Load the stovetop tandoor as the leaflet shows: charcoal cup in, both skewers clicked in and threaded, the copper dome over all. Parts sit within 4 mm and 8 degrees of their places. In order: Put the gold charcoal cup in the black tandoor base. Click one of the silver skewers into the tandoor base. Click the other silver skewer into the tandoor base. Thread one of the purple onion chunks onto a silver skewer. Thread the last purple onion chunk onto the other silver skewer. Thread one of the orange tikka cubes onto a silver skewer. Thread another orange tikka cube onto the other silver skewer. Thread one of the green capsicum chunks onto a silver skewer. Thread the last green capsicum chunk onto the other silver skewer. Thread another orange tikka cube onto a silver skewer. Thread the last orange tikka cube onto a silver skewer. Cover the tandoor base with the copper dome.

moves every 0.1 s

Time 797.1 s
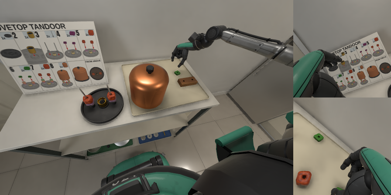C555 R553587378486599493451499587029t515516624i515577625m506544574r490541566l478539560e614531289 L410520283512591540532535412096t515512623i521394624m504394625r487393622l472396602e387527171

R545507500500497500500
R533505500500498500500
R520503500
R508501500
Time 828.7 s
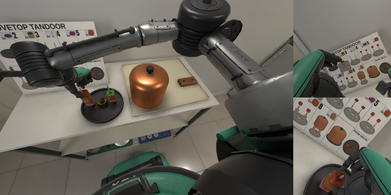C555 R440579312495600499474500597022t515522624i515573625m507545563r490542556l478542551e531521315 L410520283512591540532535412096t515512623i521394624m504394625r487393622l472396602e387527171

R501467501t500494500m500498507r500499504l500499503e503483498
R504463509500496501500m500499509r500498507l501498506e514482501
R508467519499492501500i500502500l501499503e523487504
R513485533498487501500t500499500m499501504r500500504
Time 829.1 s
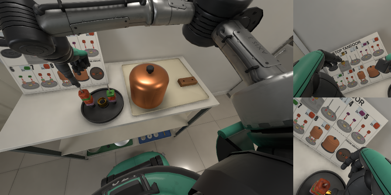C555 R443565317494600498467500594029t515516624i515578625m507543572r490540563l479540556e536514315 L410520282512591540532535412096t515512623i521394624m504394625r487393622l472396602e387527171

R515502543498483502500r500500502l500500502
R517512547499482503500m500500502r500500502
R519513546499482503500m500500501r500500502
R521513544498482503500l500500502e537514502
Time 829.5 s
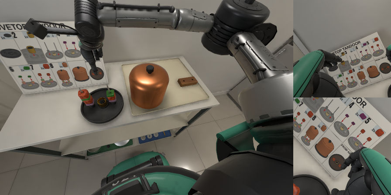C555 R450570337492599493443501582030t515516624i515578625m506543574r490540565l478540558e552521319 L410520282512591540532535412096t515512623i521394624m504394625r487393622l472396602e387527171

R522513542498482503500r500500501
R525513539499482503500
R529514536498481502500l501499501
R532513533498481502500
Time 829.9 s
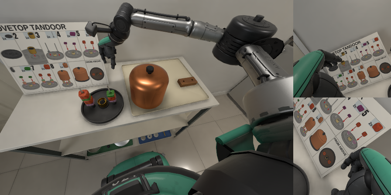C555 R461576353492599488423501563030t515516624i515578625m506544574r490540566l479539560e565527319 L410520283512591540532535412096t515512623i521394624m504394625r487393622l472396602e387527171

R535512531498482502500
R538512527498482502500
R541512524498481502500
R543513522498481502500
